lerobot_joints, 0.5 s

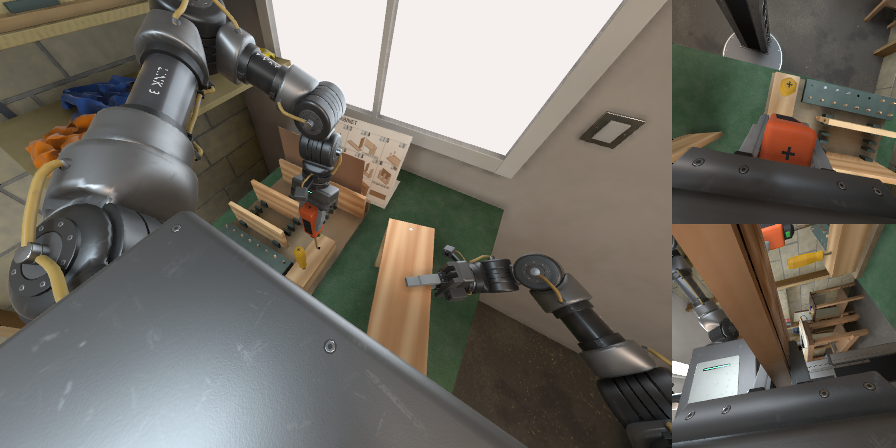R joints 48 23 -65 85 -69 49 107, 355 -1 256, -63 78 0, 1 0 -100, 15. L joints 110 41 -127 124 -65 19 -11, 361 292 264, -33 -2 -94, -2 100 -1, 42. Torso joints 877. Base. Head 34 55. Camera 110 40 761, 47 32 -82, 56 -83 0
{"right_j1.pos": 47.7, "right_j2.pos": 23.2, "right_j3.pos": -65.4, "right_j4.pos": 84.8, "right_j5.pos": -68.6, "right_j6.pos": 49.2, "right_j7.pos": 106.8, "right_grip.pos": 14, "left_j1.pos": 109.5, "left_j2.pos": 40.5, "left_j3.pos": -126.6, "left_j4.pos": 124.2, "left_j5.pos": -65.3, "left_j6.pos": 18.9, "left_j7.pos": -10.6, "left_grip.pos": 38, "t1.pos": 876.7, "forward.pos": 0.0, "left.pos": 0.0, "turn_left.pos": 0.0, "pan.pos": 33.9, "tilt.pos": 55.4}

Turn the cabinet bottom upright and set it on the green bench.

{"right_j1.pos": 47.6, "right_j2.pos": 23.2, "right_j3.pos": -65.4, "right_j4.pos": 84.7, "right_j5.pos": -68.6, "right_j6.pos": 49.6, "right_j7.pos": 106.8, "right_grip.pos": 0, "left_j1.pos": 107.5, "left_j2.pos": 39.9, "left_j3.pos": -127.1, "left_j4.pos": 121.0, "left_j5.pos": -65.0, "left_j6.pos": 18.1, "left_j7.pos": -13.1, "left_grip.pos": 29, "t1.pos": 876.9, "forward.pos": 0.0, "left.pos": 0.0, "turn_left.pos": 0.0, "pan.pos": 33.8, "tilt.pos": 55.4}
